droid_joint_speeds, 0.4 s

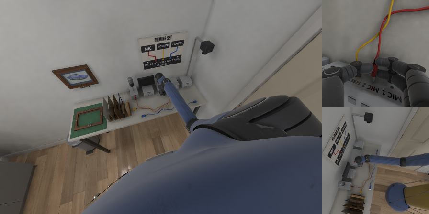R joints 16 16 -1 86 -14 -103 -72, 763 -468 36, -4 -32 -95, 13 94 -32, 4, tips 0 -16 159, 15 9 160, -15 12 160. Torso joints 929. Base. Camera 117 -41 932, 48 -26 -84, -48 -87 0

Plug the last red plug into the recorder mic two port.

[0.06, 0.00, -0.01, -0.09, -0.01, 0.03, -0.01, 1.00, 0.000, 0.000, 0.000, 0.000, 0.000, 0.000, 0.000, 0.000, 0.000, 0.000, 0.000, 0.000, 0.000]
